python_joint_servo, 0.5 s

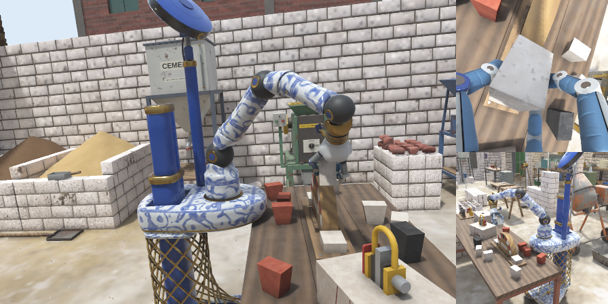R joints 26 37 -28 78 38 99 -51, 450 -224 248, 2 58 -82, 99 -10 -5, 40, tips 0 -46 147, 13 13 142, -13 14 142. Torso joints 480. Base. Camera 275 -1220 524, -14 97 -19, 99 13 -8
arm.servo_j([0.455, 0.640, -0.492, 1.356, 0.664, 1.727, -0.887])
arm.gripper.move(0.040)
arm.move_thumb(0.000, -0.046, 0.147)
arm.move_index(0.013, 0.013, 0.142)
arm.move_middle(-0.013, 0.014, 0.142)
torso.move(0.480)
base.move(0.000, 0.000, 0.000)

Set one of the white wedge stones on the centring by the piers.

arm.servo_j([0.664, 1.051, -0.419, 0.987, 0.750, 1.884, -1.032])
arm.gripper.move(0.025)
arm.move_thumb(0.000, -0.011, 0.136)
arm.move_index(0.003, -0.010, 0.130)
arm.move_middle(-0.003, -0.004, 0.133)
